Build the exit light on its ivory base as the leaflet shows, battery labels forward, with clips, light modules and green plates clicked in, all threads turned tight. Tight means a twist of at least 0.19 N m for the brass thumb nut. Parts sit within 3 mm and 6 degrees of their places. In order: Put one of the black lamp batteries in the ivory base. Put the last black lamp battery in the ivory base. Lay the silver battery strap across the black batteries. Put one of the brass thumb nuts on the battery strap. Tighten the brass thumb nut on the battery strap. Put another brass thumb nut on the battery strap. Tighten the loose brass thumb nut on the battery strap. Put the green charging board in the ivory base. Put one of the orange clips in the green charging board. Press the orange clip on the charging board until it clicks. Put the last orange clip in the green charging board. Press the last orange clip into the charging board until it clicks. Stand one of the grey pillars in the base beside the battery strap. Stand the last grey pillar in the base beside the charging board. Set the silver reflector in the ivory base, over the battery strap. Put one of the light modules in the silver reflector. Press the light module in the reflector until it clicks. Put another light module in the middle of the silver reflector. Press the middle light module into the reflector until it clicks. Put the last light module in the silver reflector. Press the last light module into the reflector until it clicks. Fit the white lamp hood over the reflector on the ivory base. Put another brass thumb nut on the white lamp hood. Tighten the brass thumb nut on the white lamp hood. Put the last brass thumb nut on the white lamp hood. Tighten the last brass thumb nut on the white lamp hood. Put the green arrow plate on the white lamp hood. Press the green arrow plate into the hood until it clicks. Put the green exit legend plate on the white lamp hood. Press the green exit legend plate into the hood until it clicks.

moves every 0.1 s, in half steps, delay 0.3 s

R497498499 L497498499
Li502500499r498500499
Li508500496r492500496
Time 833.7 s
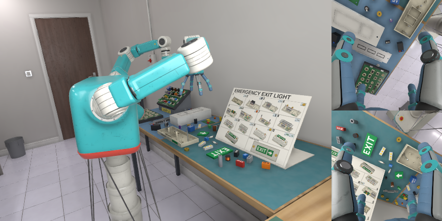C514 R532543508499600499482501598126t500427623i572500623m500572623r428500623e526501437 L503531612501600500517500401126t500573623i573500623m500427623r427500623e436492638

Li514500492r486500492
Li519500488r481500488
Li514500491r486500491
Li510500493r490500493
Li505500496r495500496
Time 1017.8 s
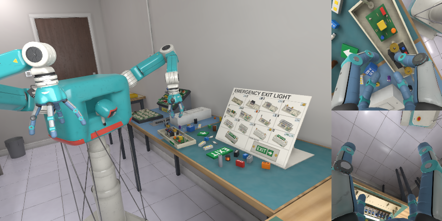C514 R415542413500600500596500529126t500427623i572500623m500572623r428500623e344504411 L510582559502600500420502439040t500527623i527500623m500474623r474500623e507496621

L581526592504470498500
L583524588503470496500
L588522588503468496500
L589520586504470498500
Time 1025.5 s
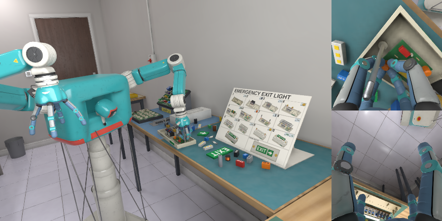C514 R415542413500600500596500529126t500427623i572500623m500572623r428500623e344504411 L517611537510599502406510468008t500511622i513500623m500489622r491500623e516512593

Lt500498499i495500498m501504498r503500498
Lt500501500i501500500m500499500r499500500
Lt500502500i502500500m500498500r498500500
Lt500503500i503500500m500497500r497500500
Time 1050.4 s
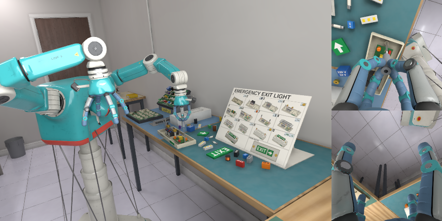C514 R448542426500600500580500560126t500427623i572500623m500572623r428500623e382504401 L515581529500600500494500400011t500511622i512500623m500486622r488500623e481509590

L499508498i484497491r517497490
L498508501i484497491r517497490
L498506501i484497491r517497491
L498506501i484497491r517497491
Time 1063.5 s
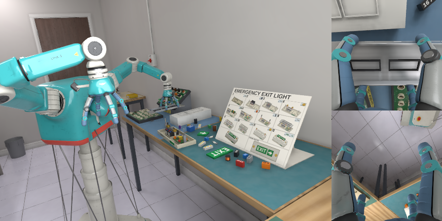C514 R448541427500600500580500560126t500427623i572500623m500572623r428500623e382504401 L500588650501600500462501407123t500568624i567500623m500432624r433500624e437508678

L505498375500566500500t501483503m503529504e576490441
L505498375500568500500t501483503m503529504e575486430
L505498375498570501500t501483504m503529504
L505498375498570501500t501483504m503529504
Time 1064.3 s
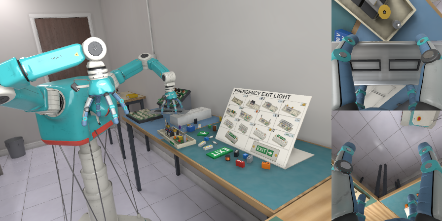C514 R448542426500600500580500560126t500427623i572500623m500572623r428500623e382504401 L503586596500600500403500475123t500568624i567500623m500432624r433500624e467505653

L505498384499546498500t501483503m504529504e536514400
L503504398498536501500t501483503m504529504e527518409
L502512428498522501500t501483503m504529504e517518434
L502518459t501483503m504529504e509516460
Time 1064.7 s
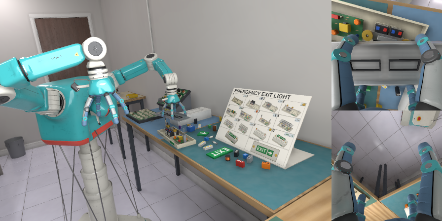C514 R448542426500600500580500560126t500427623i572500623m500572623r428500623e382504401 L505586569500600501402500521123t500568624i567500623m500432624r433500624e479507632

L499512485499502498500t501483504m504529504
L498502496t501483504m504529504
Lt501483503m505529503
Lt501483503m505529504
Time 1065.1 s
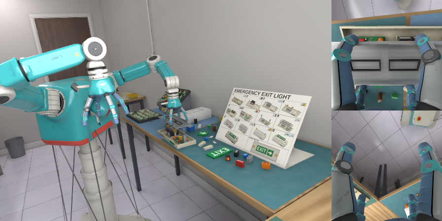C514 R448542426500600500580500560126t500427623i572500623m500572623r428500623e382505401 L506589552499600500408499538123t500568624i567500623m500432624r433500624e483511617

Lt501483503m505529504
Lt501483503m505529504
Lt501483503m505529504
L499494503t501483503m505529504
Lt501483503m505529503r525500503
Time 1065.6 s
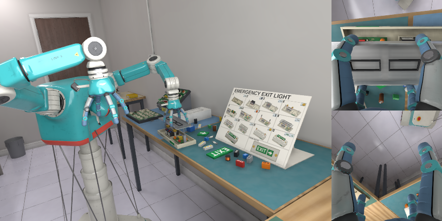C514 R448542426500600500580500560126t500427623i572500623m500572623r428500623e382505401 L506590552500600500408500539123t500568624i567500623m500432624r433500624e483511616

Lt501483503m505529503
Lt501483503m505529503
Lt501483504m505529504
L497498499t501483504m505529504
L496502497t501483504m505529504
L496506497t501483503m505529503
L497508499501500497500t501483503m505529503
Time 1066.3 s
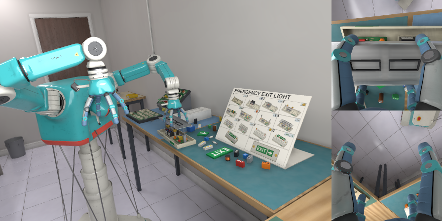C514 R448542426500600500580500560126t500427623i572500623m500572623r428500623e382505401 L506589552500600500408500539123t500568624i567500623m500432624r433500624e483511616

L497508499t501483503m505529503
L497508499500500500500t501483503m505529504
L500508500t501483503m505529504
L498508501t501483503m506529504
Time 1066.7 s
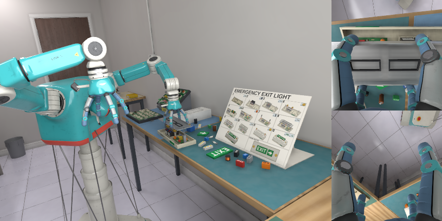C514 R448542426500600500580500560126t500427623i572500623m500572623r428500623e382505401 L506591551501600500408501539123t500568624i567500623m500432624r433500624e484512616

L498508501t501483503m506529503r524500503
L498508501t502483503m506529503
L498508501t502483504m506529504
L498508501t502483504m506529504
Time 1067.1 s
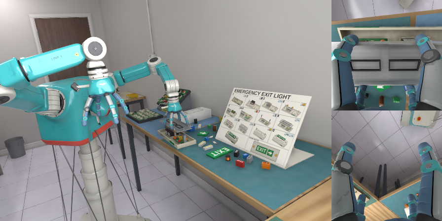C514 R448542426500600500580500560126t500427623i572500623m500572623r428500623e382505401 L506593551501600500408501539123t500568624i567500623m500432624r433500624e484513615

L498506501t502483504m506529504
L500506500t502483503m506529504
L500508500t502483503m506529504
L498508501t502483503m506529504
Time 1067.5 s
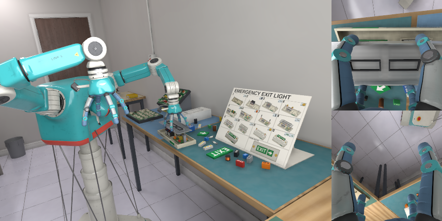C514 R448542426500600500580500560126t500427623i572500623m500572623r428500623e382505401 L506596551501600500408501539123t500568624i567500624m500432624r433500624e484515615

L498506501t502483503m506529504
L497506499t502483503m506529504
L498506501t502483503m506529504
Lt502483503m506529504
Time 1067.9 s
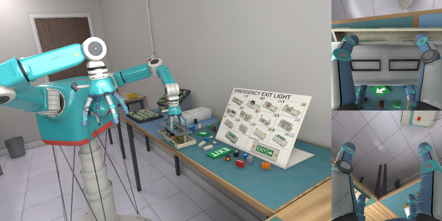C514 R448542426500600500580500560126t500427623i572500623m500572623r428500623e382505401 L506598551501600500408501538123t500568624i567500624m500432624r433500624e485516615

L498498501t502483503m506529503
Lt502483503m506529503
Lt502483503m506529503
Lt501490502i482500503m503517503r514500503
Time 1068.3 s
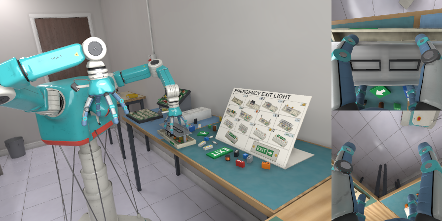C514 R448542426500600500580500560126t500427623i572500623m500572623r428500623e382505401 L506600551501600500408501538123t500568624i567500623m500432624r433500624e485517614

Lt500498501i497500501m501503501r502500501
Lt500501500i501500500m500499500r499500500
Lt500502500i502500500m500498500r498500500
Lt500503500i503500501m500497500r497500500
Lt500506498i507500498m500495498r494500498
L500494500t500509495i509500496m500491496r491500496
L500484500t500506496m500493497r493500496
L498476501m500496498
L497474499i501500499
L500478500
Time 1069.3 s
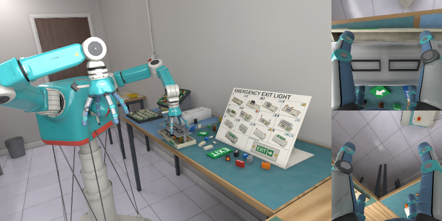C514 R448542426500600500580500560126t500427623i572500623m500572623r428500623e382505401 L506600551501600500408501539126t500577622i576500622m500424621r425500622e485517614

hold
hold
hold
L507490510500496500500t500492504i494500504m500508504r506500504
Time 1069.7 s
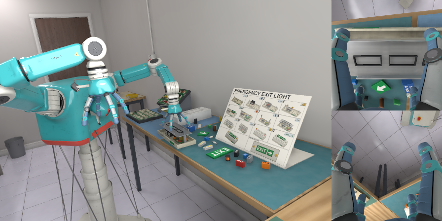C514 R448542426500600500580500560126t500427623i572500623m500572623r428500623e382505401 L506595551501600500408501539126t500580619i579500619m500421620r420500619e484515615

L518482522500490500500t500487504i489500504m500513504r512500504
L535480543500480500500i488500503m500513503r513500503
L550486560500470500500i489500501m500511501r511500501
L563492574500460500500i488500500m500512500r513500500e493496537
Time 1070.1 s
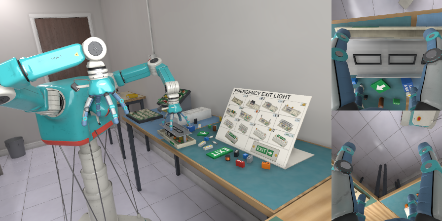C514 R448542426500600500580500560126t500427623i572500623m500572623r428500623e382505401 L507594553501600500407501536126t500576621i577500621m500424621r423500621e484514617

L571496581500450500500t500499500i488500500m500511500r512500500
L573496585500444500500t500495500i488500500m500511500r512500500
L572502587500442500500t500490500i488500500m500511500r512500500
L574504586500442500500t500489500i488500500m500511500r512500500
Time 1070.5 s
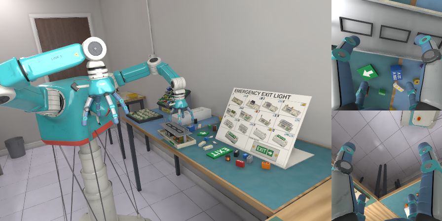C514 R448541427500600500580500560126t500427623i572500623m500572623r428500623e382505401 L517592564500600500401500516115t500567623i563500623m500438623r437500623e483513623

L572508583500446500500t500490500i488500500m500512500r512500500
L565516573502456499500t500491500i488500500m500512500r512500500
L552524561502468499500t500491500i489500500m500511500r511500500
L533526540500480500500t500490500i495500500m500505500r505500500
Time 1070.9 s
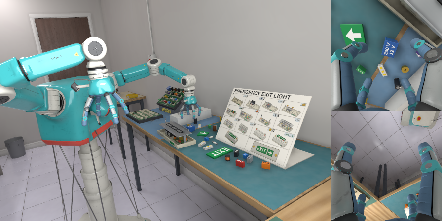C514 R448542426500600500580500560126t500427623i572500623m500572623r428500623e382504401 L533593583500600500404500473092t500557623i548500623m500452623r452500623e482517629

L517524521499488498500t500491500i496500500m500504500r504500500
L505514506t500488500
Lt500498499i494500499m500506499r506500499
Lt500493498i487500497m500514497r513500497
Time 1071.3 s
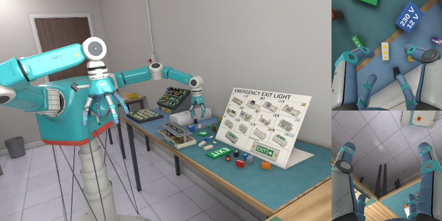C514 R448542426500600500580500560126t500427623i572500623m500572623r428500623e382504401 L545598596499600500414499449068t500546623i536500623m500464623r464500623e483524628

Lt500497500i498500500m500503500r502500500
L498498501t500492499i494500498m500506498r506500499
L498514501t500497500i498500501m500503501r502500501
L499532503t500496501m500503501
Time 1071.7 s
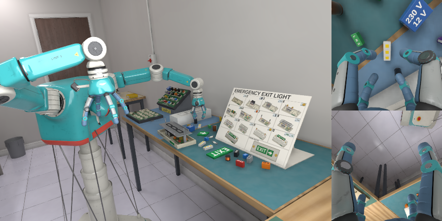C514 R448542426500600500580500560126t500427623i572500623m500572623r428500623e382504401 L546600597500600500415500447054t500537623i530500622m500470623r470500622e484525628

L499550503t500497501i498500501m500502501r502500501
L498558501t500496501i497500501m500504501r503500501
L496548502t500495500i496500500m500505500r504500500
L498528501t500495500i496500500m500505500r505500500
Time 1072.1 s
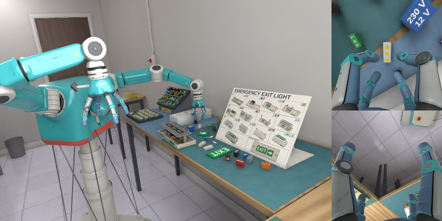C514 R448542426500600500580500560126t500427623i572500623m500572623r428500623e382504401 L546604598500600500415500447042t500531623i526500622m500475623r475500622e484527628

L498512501t500494500i495500500m500506500r505500500
Lt500495500i496500500m500503500r499500500
Lt500495500i495500500m500500499r499500500
Lt500499500i499500500m500503499r502500500
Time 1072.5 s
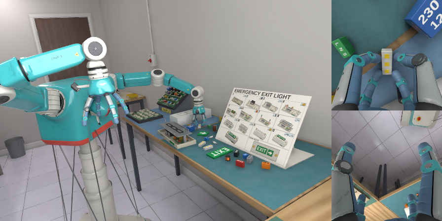C514 R448542426500600500580500560126t500427623i572500623m500572623r428500623e382504401 L546614598500600500415500448032t500525623i522500623m500479623r478500623e484534626

Lt500496498i494500497m500509497r509500497
Lt500492496i488500494m500515494r515500494
L498496501t500489495i485500493m500517492r517500492
L495480498500496500500
L489462496500492500500i487500494r515500493e498466510
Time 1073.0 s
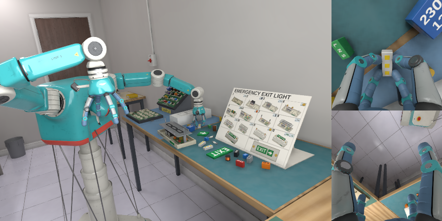C514 R448542426500600500580500560126t500427623i572500623m500572623r428500623e382504401 L546615598500600500415500448026t500521623i519500623m500482623r479500623e484534626

L472446489500488500500t500491496
L449436478500480500500
L427438469500472500500
L411444464500466500500
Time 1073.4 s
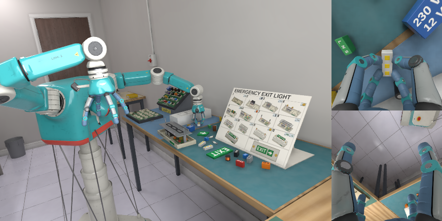C514 R448541426500600500580500560126t500427623i572500623m500572623r428500623e382504401 L544610597500600500417500444024t500520623i518500622m500482623r480500623e484531627

L403454461500464500500
L399464458501462502500
L397472457501462502500e484454508
L398476456500464500500e487458500
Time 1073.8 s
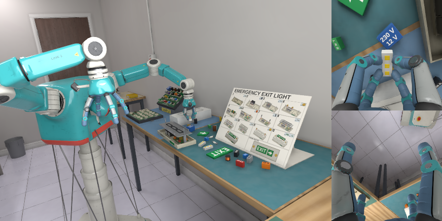C514 R448542426500600500580500560126t500427623i572500623m500572623r428500623e382504401 L525597589501600500434500425024t500520623i518500622m500482623r480500623e479513637

L405486462500470500500e491468495
L417498467499476503500
L445512478499484503500
L470520488500492500500
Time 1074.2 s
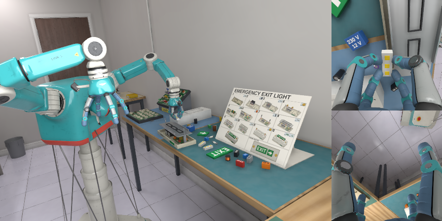C514 R448542426500600500580500560126t500427623i572500623m500572623r428500623e382504401 L504592579501600500455501411024t500520623i518500622m500483623r480500623e476504637

L488514495
L496504497
hold
hold
